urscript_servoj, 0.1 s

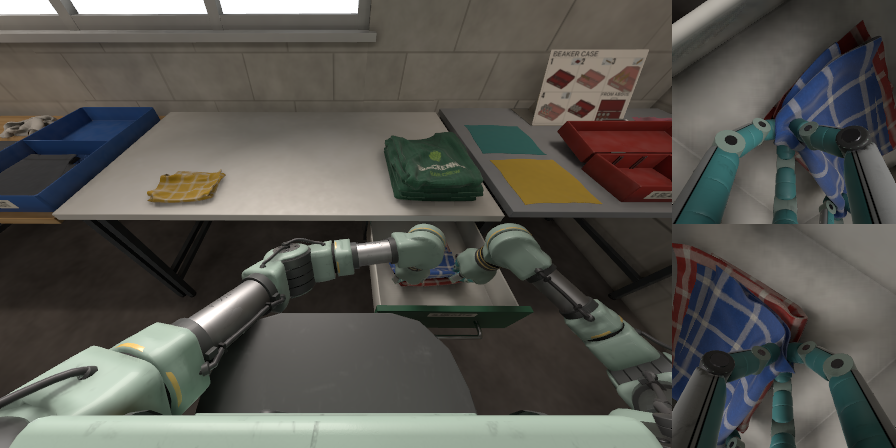R joints 16 53 -23 115 84 -111 -111, 430 -369 727, 22 0 -97, -97 0 -22, 3, tips 0 -13 146, 8 4 147, -7 2 148. L joints 56 -15 -82 75 76 -109 -61, 430 -211 727, 22 -10 -97, 97 1 22, 4, tips 0 14 145, 7 -4 147, -8 -2 147. Torso joints 309. Base. Head 0 49. Camera 103 -3 1341, 66 0 -75, 0 -100 0
servoj([0.2827, 0.9172, -0.4015, 2.0016, 1.4738, -1.9365, -1.9371]) # right
rq_move(249) # right
set_thumb([0.000, -0.013, 0.146]) # right
set_index([0.008, 0.004, 0.147]) # right
set_middle([-0.007, 0.002, 0.148]) # right
servoj([0.9738, -0.2682, -1.4244, 1.3041, 1.3181, -1.8954, -1.0618]) # left
rq_move(248) # left
set_thumb([0.000, 0.014, 0.145]) # left
set_index([0.007, -0.004, 0.147]) # left
set_middle([-0.008, -0.002, 0.147]) # left
set_torso([0.309])
set_base([0.000, 0.000, 0.0000])
set_head([-0.0001, 0.8490])

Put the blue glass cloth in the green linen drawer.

servoj([0.2692, 0.9239, -0.3982, 2.0144, 1.4705, -1.9308, -1.9326]) # right
rq_move(255) # right
set_thumb([0.000, -0.015, 0.144]) # right
set_index([0.006, 0.004, 0.142]) # right
set_middle([-0.004, 0.002, 0.142]) # right
servoj([0.9697, -0.2665, -1.4296, 1.3179, 1.3190, -1.9030, -1.0469]) # left
rq_move(255) # left
set_thumb([0.000, 0.016, 0.143]) # left
set_index([0.006, -0.004, 0.141]) # left
set_middle([-0.006, -0.003, 0.141]) # left
set_base([0.000, 0.000, -0.0003])
